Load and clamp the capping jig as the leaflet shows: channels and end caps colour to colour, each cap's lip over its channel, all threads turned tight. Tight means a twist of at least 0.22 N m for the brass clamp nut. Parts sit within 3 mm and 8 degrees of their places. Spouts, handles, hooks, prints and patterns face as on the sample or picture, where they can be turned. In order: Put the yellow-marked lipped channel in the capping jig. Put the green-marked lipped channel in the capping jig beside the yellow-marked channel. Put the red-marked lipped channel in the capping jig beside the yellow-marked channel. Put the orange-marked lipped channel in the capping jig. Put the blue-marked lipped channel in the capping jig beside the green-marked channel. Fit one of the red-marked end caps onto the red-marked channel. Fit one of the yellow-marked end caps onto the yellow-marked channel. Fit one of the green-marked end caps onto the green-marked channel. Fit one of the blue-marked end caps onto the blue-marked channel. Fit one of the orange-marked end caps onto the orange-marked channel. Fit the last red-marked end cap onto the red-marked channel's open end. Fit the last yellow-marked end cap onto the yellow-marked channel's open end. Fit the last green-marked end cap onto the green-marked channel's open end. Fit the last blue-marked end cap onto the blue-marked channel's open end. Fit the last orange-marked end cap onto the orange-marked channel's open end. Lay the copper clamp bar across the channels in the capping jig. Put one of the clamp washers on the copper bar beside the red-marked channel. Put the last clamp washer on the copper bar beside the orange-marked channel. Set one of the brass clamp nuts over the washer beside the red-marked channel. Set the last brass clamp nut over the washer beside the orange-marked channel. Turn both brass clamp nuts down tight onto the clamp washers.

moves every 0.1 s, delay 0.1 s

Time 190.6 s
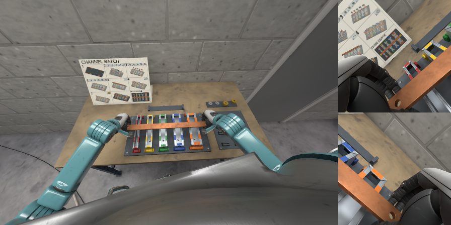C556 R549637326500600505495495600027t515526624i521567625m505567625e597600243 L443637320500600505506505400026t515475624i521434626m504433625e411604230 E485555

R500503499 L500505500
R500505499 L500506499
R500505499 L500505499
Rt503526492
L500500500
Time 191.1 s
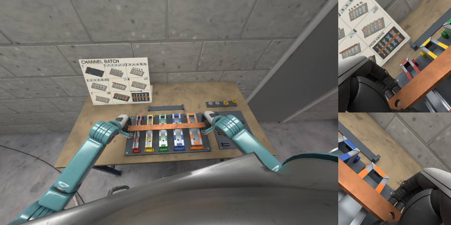C556 R549640326500600505495495600027t515526624i521567625m505567625e596601242 L443640320500600505506505400026t515475624i521434626m504433625e411604229 E485555

hold
hold
R500504499 L500503499
R500509499 L500509499
R500512499 L500512499
R500510499 L500510499
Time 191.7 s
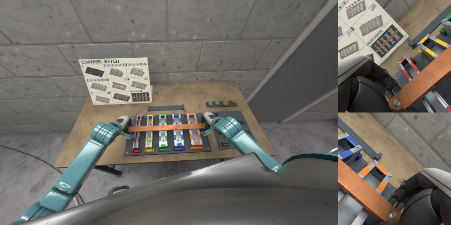C556 R549643326500600505495495600027t516526624i522567625m505567625e596601242 L443643320500600505506505400026t515475624i521434626m504433625e412605229 E485555

R500505499 L500505499
R500501499
hold
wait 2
R500500500t501513497i499492498m500495499 L500500500t501486497i500510498m500504499
Rt501500500i500499500m500499500 L500500500500501500500t500501500i500501500m500501500
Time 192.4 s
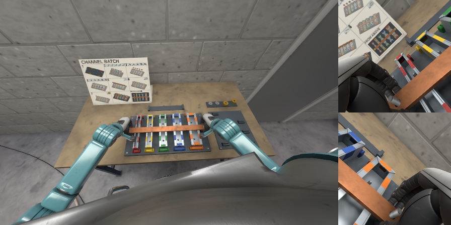C556 R549645326500600505495495600027t516526625i522567625m505567625e595601241 L443645320500600505506505400026t515475624i521434626m504433625e412605228 E485555

R500499500500501500500t500499500i500501500m500501500 Li500499500m500499500
Rt500499500i500502500m500502500 Lt500501500i500498500m500498500
Rt500499500i500502500m500502500 Lt500501500i500498500m500497500
Rt500498500i500503500m500503500 Lt500502500i500497500m500497500
Rt500493500i500506500m500506500 Lt500507499i500492499m500493499
Rt500495500 Lt500505500m500495500
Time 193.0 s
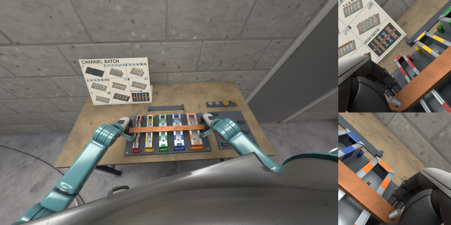C556 R549645326500600505495495600033t516522625i521570626m504570626e595601241 L443645320500600505505505400032t515478625i521431626m504430625e412605228 E485555

Lt500503500i500495499
Li500499500
R500493500t500501500 L500493500t500503500i500496500m500496500
R500480500 L500480500m500496500
R504471509 L500468500i500497500
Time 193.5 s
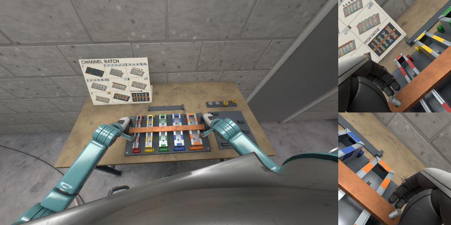C556 R549644326500600505495495600043t515518625i521575625m504575626e595601241 L443644320500600505505505400044t515483625i521424625m504424625e412605228 E485555

R510472524499500500500 L500462500
R517481540 L496460499499500500500
R523492553498500500500 L489460497498500500500
R526500559 L475464493495500499500
R527503561499500500500 L459470488492500498500
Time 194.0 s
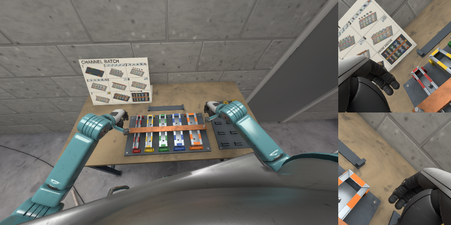C556 R555634341500600504495496600042t516519625i521575625m504575626e598599256 L441625319500600504505504400049t515486624i521421625m504421625e408602233 E485555

R527506561499499500500 L446476483491499498500
R527508562499499500500 L441480481490499498500
R524514555499500500500 L439485478492500498500
R519523544499500499500 L439490476
R512529528 L440497471503501500500
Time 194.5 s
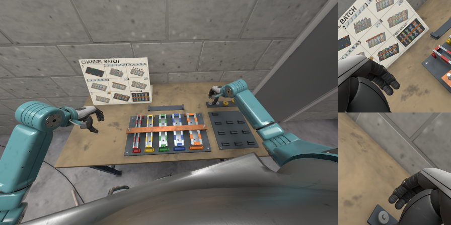C556 R569637372499600500495500600042t516519625i521575625m504575626e595594279 L415613310503599490505490401049t515486624i521421625m504421625e392592229 E485555

R505527512 L444504468511503501500
R501521501 L451512468516504502500
R499511498 L460521471516503503500
L471526479513502503500
L485527489
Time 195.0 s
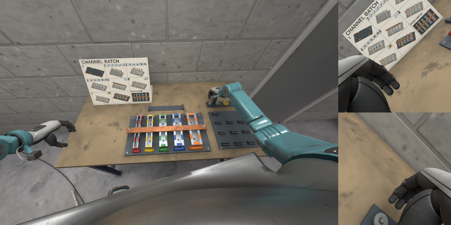C556 R572648379500600500495500600042t516519625i521575625m504575626e590593285 L388617296502600508501508400050t515486624i521421625m504421625e386584197 E485555

L495521497
L500511500
hold
R500500500 L501500500
hold
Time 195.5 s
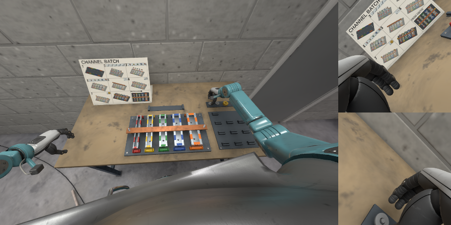C556 R572648379500600500495500600042t516519625i521575625m504575626e589593285 L384625293500599514500514401050t515486624i521421625m504421625e389586191 E485555

R500501500t500504500i500497500m500497500
R500507500t500506500i500495500m500494500
R500514500t499506500i500495500
R500516500t499506500i500495500m500494500
R500514500t500505500i500495500m500494500
R500508500t500506500i500495500m500494500
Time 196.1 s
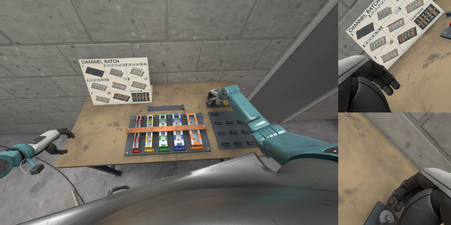C556 R572653379500600500494500600030t515525625i521570626m504569626e588594285 L384625293500599514500514401050t515486624i521421625m504421625e389586191 E485555

R500503500t500506500i500494500m500494500
Rt500500499i500494500
Rt500500499i500494500m500499499
Ri500494500
Rt500505499i500499499m500497499
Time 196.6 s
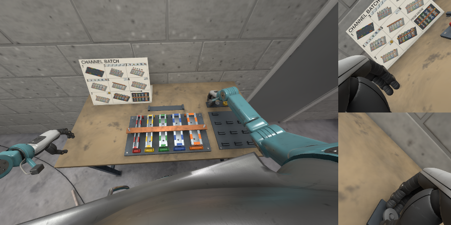C556 R572655379500600500495500600021t515527625i521562626m504564626e587594285 L384625293500599514500514401050t515486624i521421625m504421625e389586191 E485555

Rt501509498i499498498m500496499
Rt501511498i499497498m500495499
hold
Rt500509498
Ri500496499
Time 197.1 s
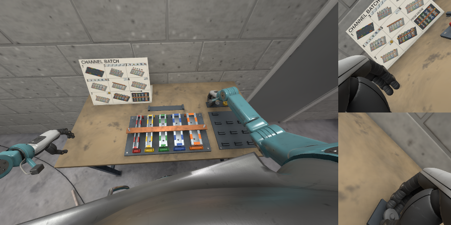C556 R572655379500600500495500600019t516529624i521561625m504564626e587594285 L384625293500599514500514401050t515486624i521421625m504421625e389586191 E485555

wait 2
R498486499
R494473497499498501500
R479471490497495502500
R462476482494492502500
R448482475492490502500
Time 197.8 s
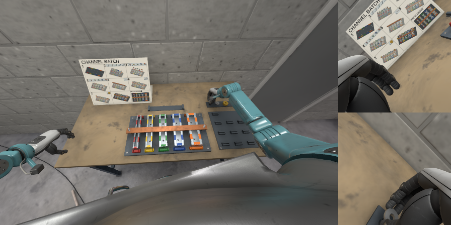C556 R568647377499600498491501600019t515529624i521561625m504564626e589594284 L384625293500599514500514401050t515486624i521421625m504421625e389586191 E485555

R442486472491489503500t500509498i500495499m500495498
R440489471491488502500t500510498
R439489472492488502500t500511497i500494498m500494498
R439489472494488501500
R439491472495488501500
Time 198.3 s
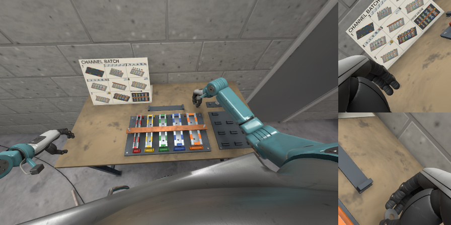C556 R539639363498599484472515595018t515529625i522561625m504564626e583596285 L384625293500599514500514401050t515486624i521421625m504421625e389586191 E485555

R438491472497487501500
R438492471499486500500
R438493472501486500500
R438493472502486501500
R438494472504486501500
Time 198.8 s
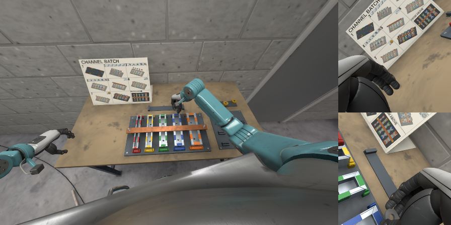C556 R507635347502598480450518585018t515529624i522560625m504563626e569599287 L384625293500599514500514401050t515486624i521421625m504421625e389586191 E485555

R437494472505486501500e473499506
R437494471506485502500e480491516
R439495472506485503500e477490515
R439496472506485503500e468494506
R439496472506486503500e462496499
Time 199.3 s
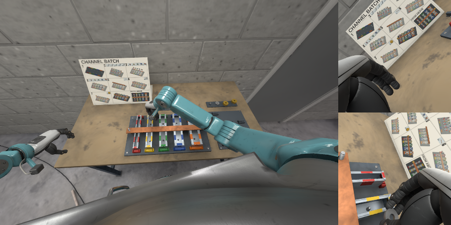C556 R474632333504599490429510570018t515529624i522560625m504563626e555597292 L384625293500599514500514401050t515486624i521421625m504421625e389586191 E485555

R443497473505487503500
R451500477505488503500
R468507486503492503500
R485512494501496502500e494498500
R496511498e502497504
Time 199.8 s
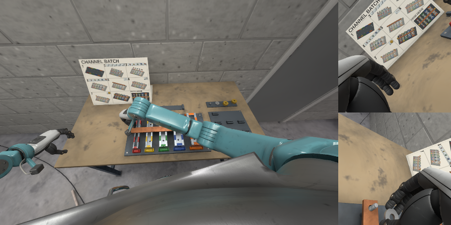C556 R448632321501600500416501554018t515529624i522560625m504563626e538595290 L384625293500599514500514401050t515486624i521421625m504421625e389586191 E485555

R499506499e503497506
hold
hold
hold
hold
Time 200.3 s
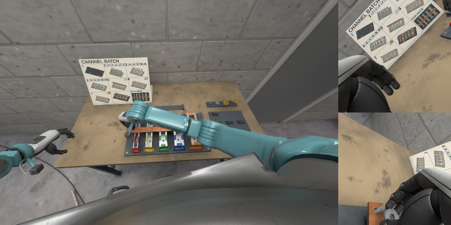C556 R447635320500600500415500553018t515529624i522560625m504563626e538594292 L384625293500599514500514401050t515486624i521421625m504421625e389586191 E485555

R494502499
R489504498e491495502
R487506497501500500500e491493504
R490507498e493494504
R494507498e496496503
R498505500e499496504
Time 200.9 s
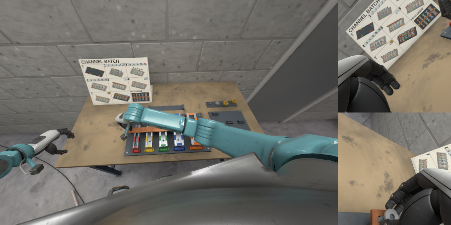C556 R442637319500600500415500553018t515529624i522560625m504563626e534592293 L384625293500599514500514401050t515486624i521421625m504421625e389586191 E485555

R500505500e501496505
R501505500e502497505
R500505500e501497504
R500504500e501497504
hold
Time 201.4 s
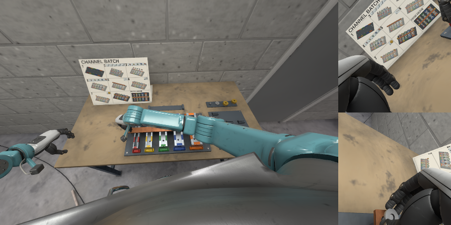C556 R442640319500600500415500553018t515529624i522560625m504563626e534590295 L384625293500599514500514401050t515486624i521421625m504421625e389586191 E485555

R500501500
hold
hold
hold
R500502500
R500504500e500497504
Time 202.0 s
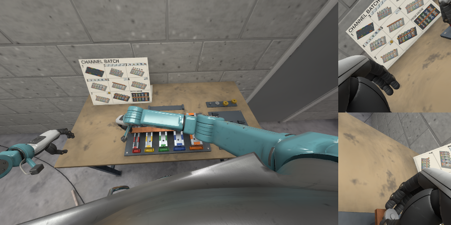C556 R442641319500600500415500553018t515529624i522560625m504563626e535590295 L384625293500599514500514401050t515486624i521421625m504421625e389586191 E485555

Re501495506
R501502501
hold
hold
hold
hold
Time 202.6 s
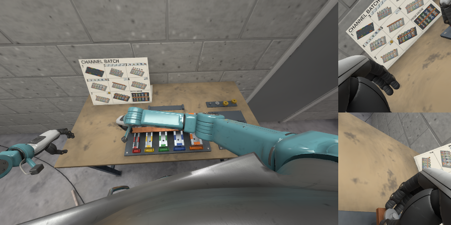C556 R442642319500600500415500553018t515529624i522560625m504563626e535589297 L384625293500599514500514401050t515486624i521421625m504421625e389586191 E485555

Rt499509498i499496499m501495498
Rt500503500i500499500m500498500
R500501500500501500500t500499500i500501500m500501500
Rt500499500i500501500
Rt500499500i500502500m500503500
Rt500498500i500503500m500503500
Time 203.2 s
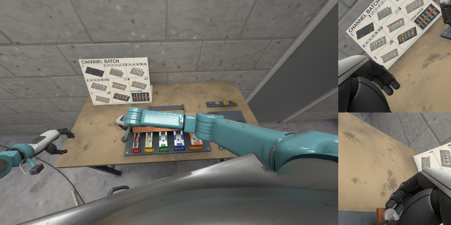C556 R442642319500600500416499554021t515527625i522562625m504564626e535589297 L384625293500599514500514401050t515486624i521421625m504421625e389586191 E485555

Rt500495500i500507500m500508500
Rt500490499i500510500m500511499
Rt500490499m500511499
Rt500492499m500508499
Rt500499500m500501500
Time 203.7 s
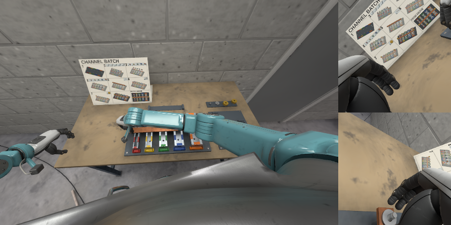C556 R442642319500600500416500554041t515518624i522572625m504576625e535589296 L384625293500599514500514401050t515486624i521421625m504421625e389586191 E485555

R503493502500502499500i499502500
R510483504499504499500e507495508
R524480511498510497500t500502500e517495511
R542486519497517495500i500501500e526499510
R556493524496522493500m500499500e532502507
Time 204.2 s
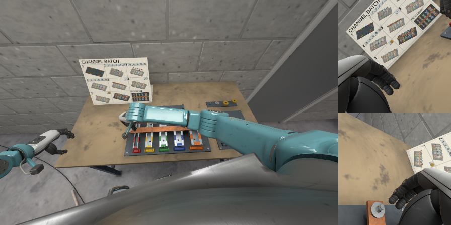C556 R449636322503600498422503562042t515518624i521574625m504576625e538588299 L384625293500599514500514401050t515486624i521421625m504421625e389586191 E485555

R561496526496524492500e533501506
R562497527495525492500e533499505
R563498528494525493500e532498505
R563498528494524494500e534497504
R564499527495522495500
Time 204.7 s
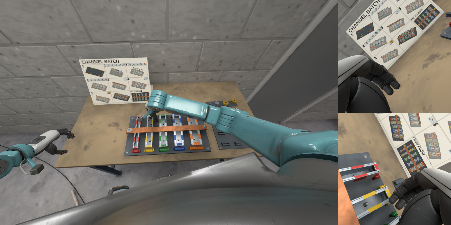C556 R481634336511598486456517588041t515519624i521575625m504575625e555588302 L384625293500599514500514401050t515486624i521421625m504421625e389586191 E485555

R563499527496519497500
R563500527497517498500
R563501527498514499500
R564502526499512499500
R564502527501510500500e541488493
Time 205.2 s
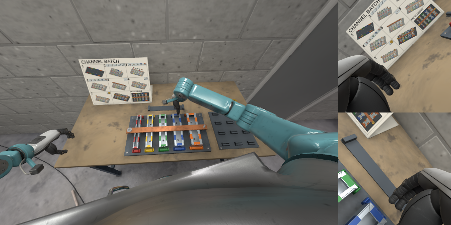C556 R514634350509597477486524596041t515519624i521575625m504575625e575586302 L384625293500599514500514401050t515486624i521421625m504421625e389586191 E485555

R563503526503508501500e541486491
R563504526505505501500
R563505525506503501500
R563505525507501502500
R563506526508500502500
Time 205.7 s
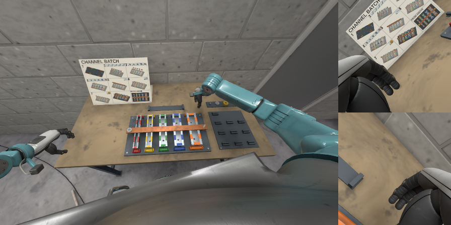C556 R547636363505598483496517598041t515519624i521575625m504575625e595579296 L384625293500599514500514401050t515486624i521421625m504421625e389586191 E485555

R563506526508500502500
R562506525508499503500
R558509523508499503500
R551516520507500502500
R535522514505500501500
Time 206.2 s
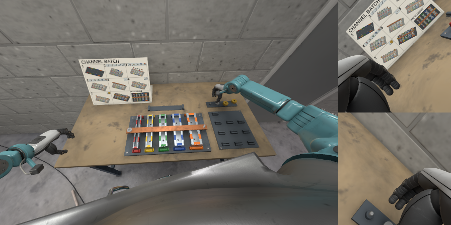C556 R578640377500600496495504600041t515519624i521575625m504575625e608573290 L384625293500599514500514401050t515486624i521421625m504421625e389586191 E485555

R516524507e494505503
R503519502
hold
R499502500
hold
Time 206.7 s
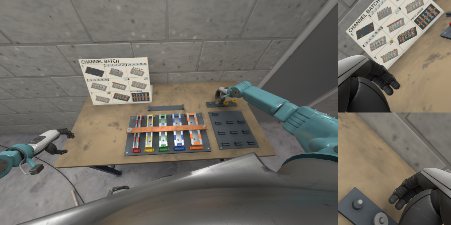C556 R585648380500600500495500600041t515519624i521575625m504575625e606575290 L384625293500599514500514401050t515486624i521421625m504421625e389586191 E485555

hold
R500508500t500502500i500498500m500498500
R499515499t500504500i500495500m500496500
R499517499m500496500
R500513500t500504500i500495500m500496500
R500508500t500503500i500495500m500496500
